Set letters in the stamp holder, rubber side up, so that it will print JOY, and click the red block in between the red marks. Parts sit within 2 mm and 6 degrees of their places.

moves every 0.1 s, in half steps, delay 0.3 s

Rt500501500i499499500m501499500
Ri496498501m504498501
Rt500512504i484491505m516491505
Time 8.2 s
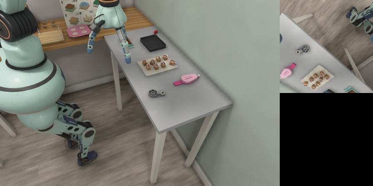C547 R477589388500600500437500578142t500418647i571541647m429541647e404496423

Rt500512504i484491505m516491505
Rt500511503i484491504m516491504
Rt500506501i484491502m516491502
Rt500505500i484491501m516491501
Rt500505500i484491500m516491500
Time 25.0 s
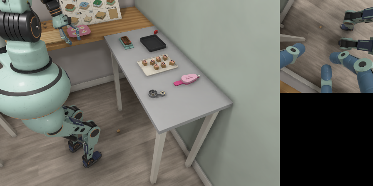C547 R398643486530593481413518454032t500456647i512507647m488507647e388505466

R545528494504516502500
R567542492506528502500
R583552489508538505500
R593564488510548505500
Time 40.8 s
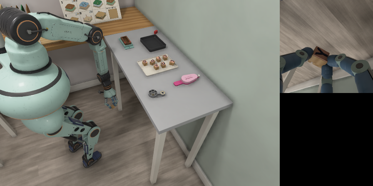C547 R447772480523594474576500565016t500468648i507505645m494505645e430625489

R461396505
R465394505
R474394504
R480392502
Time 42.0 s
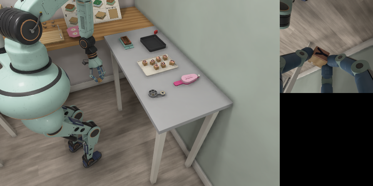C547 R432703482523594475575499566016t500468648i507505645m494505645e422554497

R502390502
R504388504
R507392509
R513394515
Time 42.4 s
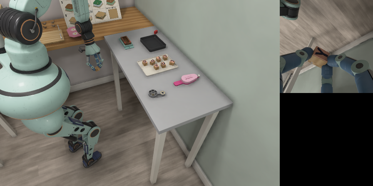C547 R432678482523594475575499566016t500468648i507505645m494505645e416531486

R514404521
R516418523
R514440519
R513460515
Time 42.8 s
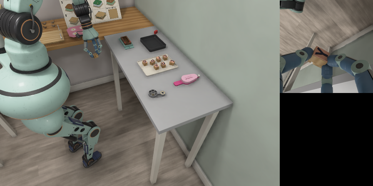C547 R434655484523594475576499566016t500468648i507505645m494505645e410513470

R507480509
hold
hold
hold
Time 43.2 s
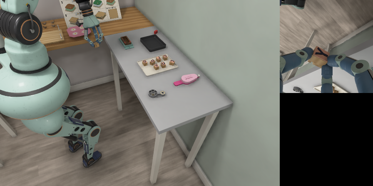C547 R436643488522594474576500565016t500468648i507505645m494505645e408508465

B503498499
B512492497
B524483494
B534476491
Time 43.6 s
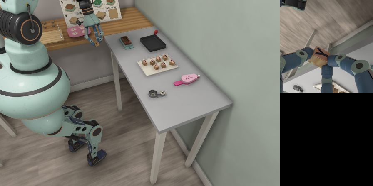C547 R437643488523594474576500565016t500468648i507505645m494505645e408509465

B540472490
R502500500 B541471490
B538473490
B531478492
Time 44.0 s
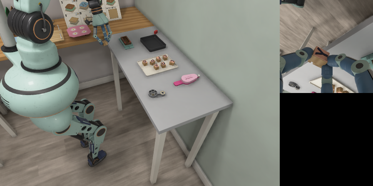C547 R455643490522594473577500563016t500468648i507505645m494505645e425509468

B520486495
B508494498
hold
hold
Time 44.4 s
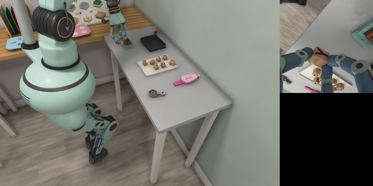C547 R474643493521594473579501562016t500468648i507505645m494505645e443508470

hold
hold
hold
hold
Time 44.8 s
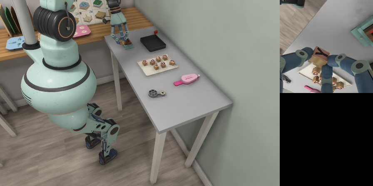C547 R472642492521594473579500562016t500468648i507505645m494505645e443508470

hold
R511506493509482509500
R519512488519466518500
R521512486522460522500
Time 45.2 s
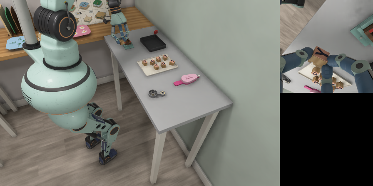C547 R473643492521594473579500562016t500468648i507505645m494505645e443508470

R519510488520458524500
R519510490518458524500
R519508492516458525500
R519508490514458527500
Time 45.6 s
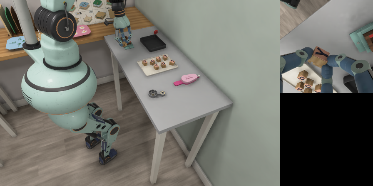C547 R476645490510599491558501581016t500468648i507505645m494505645e447506464

R519510490511454531500
R519512492511446537500
R519514494509442541500
R521514494504442543500
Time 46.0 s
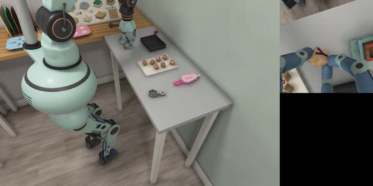C547 R480647488490599502529501596016t500468648i507505645m494505645e455509461

R521516494498442542500
R521516494494442542500
R519520494489442541500
R517524493485442541500
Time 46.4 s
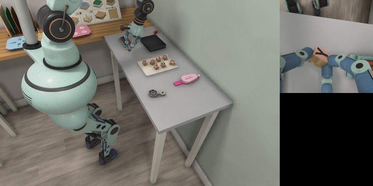C547 R484650487460591494486501599016t500468648i507505645m494505645e470520465

R514528497483448535500
R508530499482456527500
R504530498487470517500
R500532500493486507500
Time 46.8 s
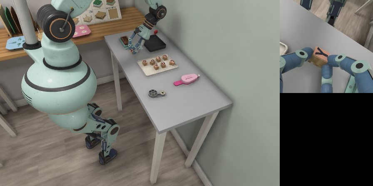C547 R487654485443574464446500584016t500468648i507505645m494505645e480540475

R500526498
R500512500
hold
hold
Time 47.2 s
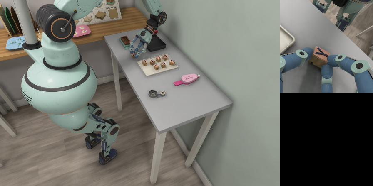C547 R488660484443566451435500576016t500468648i507505645m494505645e482551481

hold
Rt500491500i504502500m496502500
hold
Rt500491500
Rt500491499i504502500m496503500
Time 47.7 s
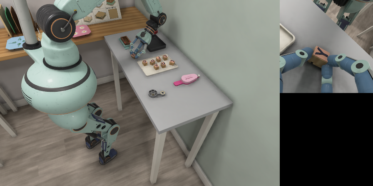C547 R488661484444567451435500576016t500468648i507505645m494505645e482551481

Rt500495499i502501501m497501501
Rt500499499i501500501m498500501
Rm500498501
Rm501497501
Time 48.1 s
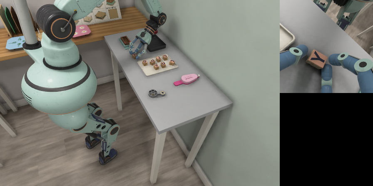C547 R488661484444567451435500576030t500456647i511507645m489507645e482551481

Rm501496500
Rm500499501
Rm499501500
hold
Rm499502500
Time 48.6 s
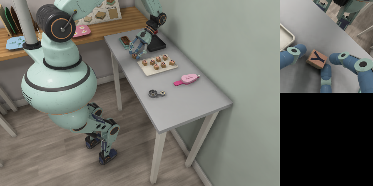C547 R488661484444567451435500576030t500457647i512507646m490504646e482551481

Rm499502501
R498500500m498503502
Rm497503502
Rm497503502
Rm497502501
Rm497501500
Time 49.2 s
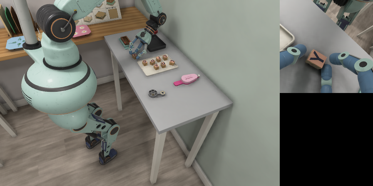C547 R488660484444567451435500576031t500457647i512507646m488508647e482551481

Rm497500500
R498500500507500491500m498498499
R498498498520502476500m498498500
R498496498529506464500m498497500
R496494496536506457500m500499501
R496494496538506451500m501501500
R496494496538506449500
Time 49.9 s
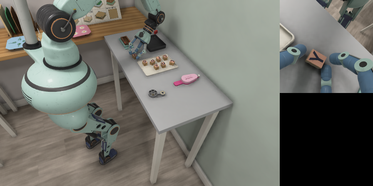C547 R488661484452578459436500577031t500457647i512507646m487506646e478539477

R496496498536506453500m501501500
R498496498530506458500
R500496498521504468500
R500498500511502485500
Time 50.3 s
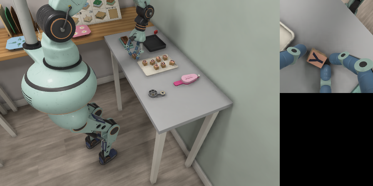C547 R487661484482597487439500579031t500457647i511507646m488506646e467521468

hold
hold
hold
Rt500508501i496497500m505497499
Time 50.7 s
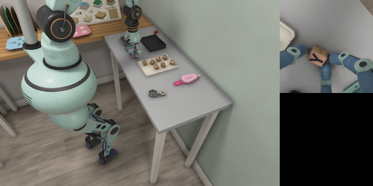C547 R487660484500600500441500581031t500457647i511507646m488507647e464517466

hold
Rt500508500i495497499m506497498
Rt500509500i495497498m505497498
Rt500510499m506497497
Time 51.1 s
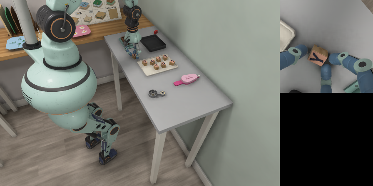C547 R487660484500600500441500581023t500462647i509506646m491505646e464517466

Rt500510499i494496497m506496497
Rt500512497i494495496m506495496
Rt500514496i493494495m506494496
Ri494493495m506493495
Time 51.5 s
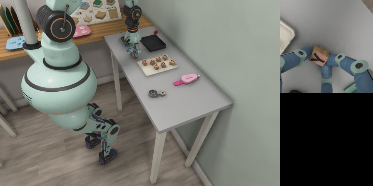C547 R488660484500600500441500581017t500467648i507505646m493505646e464517466

Ri494492495m506492495
hold
hold
R500478500
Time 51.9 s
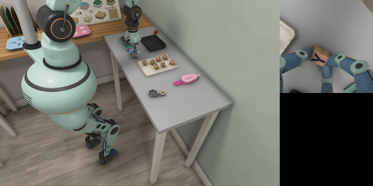C547 R488660484500600500441500581016t500468648i506505645m494505645e464517466

R498454504500498500500
R491444517500482500500
R483448535500462500500
R475460556500444500500
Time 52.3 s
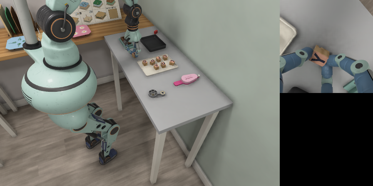C547 R487655485500600500441500581016t500468648i507505645m494505645e460513463

R470476570500430500500
R468488574500422500500
R466496573500420502500
R466498573500420502500
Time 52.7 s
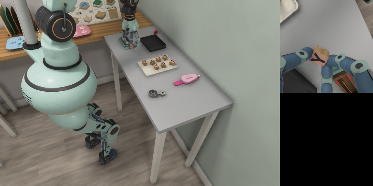C547 R482646496501600500414500551016t500468648i507505645m494505645e452509464

R466500573500424500500
R466504573500430500500
R468506570502440500500
R475510554502460500500
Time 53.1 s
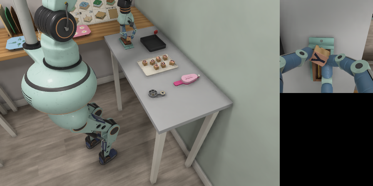C547 R475646512500600499400500493016t500468648i507505645m494505645e449511471

R483512537502478500500
R492510519
R498504506
hold
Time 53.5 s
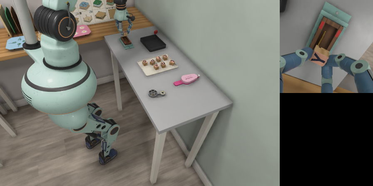C547 R469648524500600500408500460016t500468648i507505645m494505645e447515478

hold
hold
R500504502500498500500
R498508504
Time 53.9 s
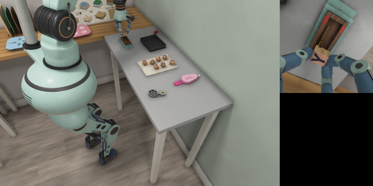C547 R468648525500600500408500460016t500468648i507505645m494505645e447516478

R498510504
R498510504
R498510504
R500510502
R500512500
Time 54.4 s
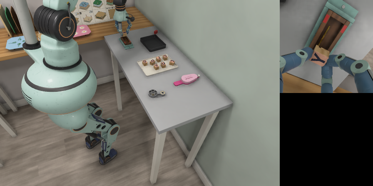C547 R468650525500600500409500459016t500468648i507505645m494505645e448517480

R500512500
R500510500
R500510500
R500512500
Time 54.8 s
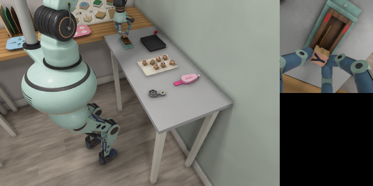C547 R468652526500600500409500459016t500468648i507505645m494505645e448518481

R500512502
R498510504
hold
hold
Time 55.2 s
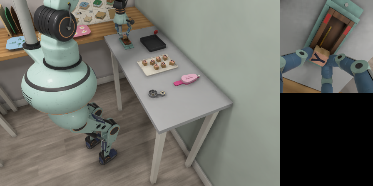C547 R468655526500600500409500459016t500468648i507505645m494505645e449520483

Rt500495500i502501500m498501500
Rt500492500i504502500m496502500
Rt500493499
Rt500493499i504502500m496502500
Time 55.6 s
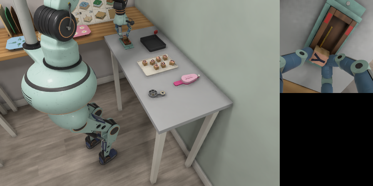C547 R468656526500600500409500459017t500467648i507505645m493505645e449520483

Rt500492499i503502500m497502500
Ri502501501m498501501
Rt500498500i501500501m499500501
Rt500501500
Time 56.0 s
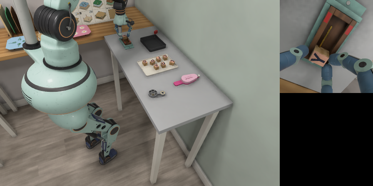C547 R468656526500600500409500459030t500457647i511507645m489507645e449520483

Ri500499501m500499501
Ri499498501
Rt500501500i499497501m500499501
Rm500498501
R502500500i500498500m500498500
R504482498500502500500i502500500
R507462493500508500500i504502500m500500499
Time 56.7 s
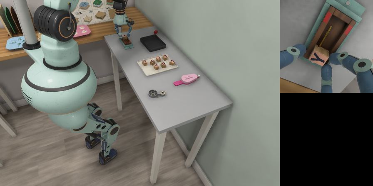C547 R467655526500600500409500459030t500456647i511506647m488507647e449520483

R520460474500524500500i502502500
R529472468500532500500i500501500m500501500
R518488481500520500500
R504498496
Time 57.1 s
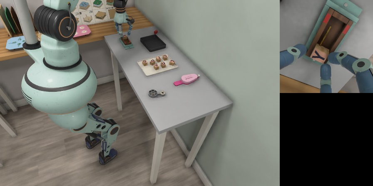C547 R469650525500600500407500464031t500456647i513506647m489505646e448516478

hold
R500500498500502500500
R506498495500506500500
R515494485500518500500
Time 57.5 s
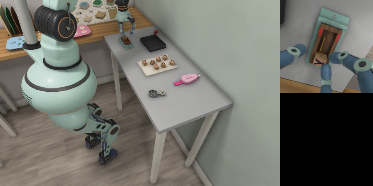C547 R472648521500600500403500476031t500456647i512507647m488506647e449515476

R533494463500544500500
R549494444500568500500
R551498442498578502500
R549500446498580502500
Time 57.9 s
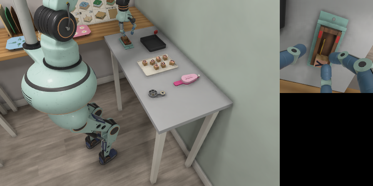C547 R475647519500600500401500488031t500456647i512506647m488506647e450514474

R547502448500580500500
R544500450500580498500
R542500449498580500500
R542502451498578500500
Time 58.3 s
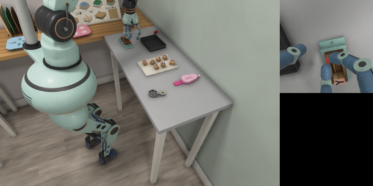C547 R486647506499600500411499545031t500456647i512506647m488506647e455513468

R544502452500578500500
R544502452500578500500
R544500450498580500500
R545500448498580500500
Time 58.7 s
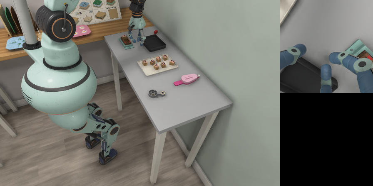C547 R495647495500600500453500588031t500456647i512506647m488506647e460513463

R549502444500578498500
R551504440500576498500
R551508440500572500500
R549512444498560500500
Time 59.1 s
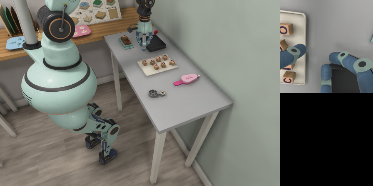C547 R506647484499600500513500599031t500456647i512506647m488506647e465513458

R538514455498542500500
R524512472500526500500
R511508487
hold
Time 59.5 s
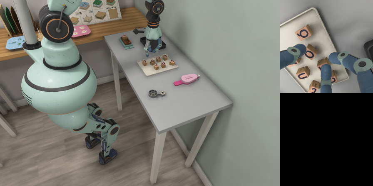C547 R517649472500600500559500581031t500456647i512506647m488506647e471516453

R500500500498500498500
hold
R500500500500500500500
R500500500
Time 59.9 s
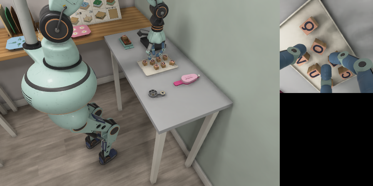C547 R519651469500600500565500576031t500456647i512506647m488506647e472517453

hold
R498502500
R498512498
R498522496500498500500
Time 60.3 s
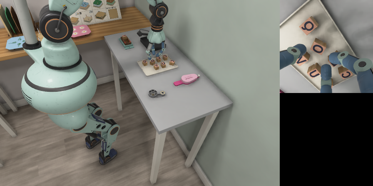C547 R519650469500600500565500576031t500456647i512506647m488506647e472517453

R498528496
R498526498
R498522500
R498514498
